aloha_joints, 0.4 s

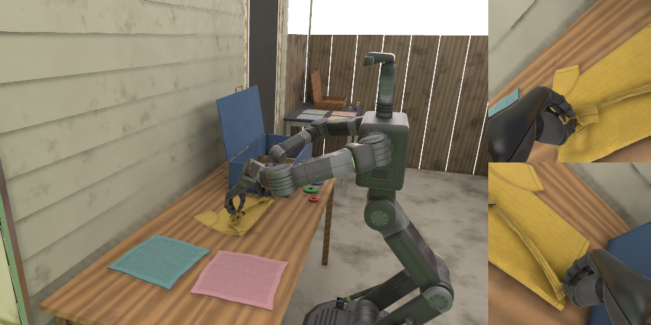R joints 76 33 -98 91 54 -64 68, 510 -127 826, -23 0 -97, 97 1 -23, 0, tips 16 45 122, 21 57 125, 4 56 124, -12 54 122, -28 56 109. L joints 74 31 -90 86 51 -66 64, 550 129 847, -16 0 -99, -99 -1 16, 2, tips 16 -45 121, 21 -62 124, 4 -63 124, -12 -61 121, -27 -63 109. Torso joints 319. Base. Camera -1 1545 1572, 33 -89 -31, -94 -35 1
[1.295, 0.547, -1.577, 1.497, 0.882, -1.150, 1.113, 0.02, 0.016, -0.045, 0.121, 0.021, -0.062, 0.124, 0.004, -0.063, 0.124, -0.012, -0.061, 0.121, -0.027, -0.063, 0.109, 1.334, 0.579, -1.704, 1.589, 0.941, -1.121, 1.190, 0.00, 0.016, 0.045, 0.122, 0.021, 0.057, 0.125, 0.004, 0.056, 0.124, -0.012, 0.054, 0.122, -0.028, 0.056, 0.109, 0.319, 0.000, 0.000, 0.000]

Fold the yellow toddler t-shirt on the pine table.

[1.320, 0.605, -1.557, 1.646, 0.900, -1.237, 1.161, 0.00, 0.016, -0.048, 0.120, 0.021, -0.059, 0.123, 0.004, -0.064, 0.124, -0.012, -0.062, 0.121, -0.027, -0.064, 0.109, 1.351, 0.600, -1.699, 1.645, 0.969, -1.161, 1.200, 0.00, 0.017, 0.050, 0.120, 0.021, 0.051, 0.123, 0.004, 0.055, 0.124, -0.012, 0.053, 0.122, -0.027, 0.055, 0.109, 0.319, 0.000, 0.000, 0.000]
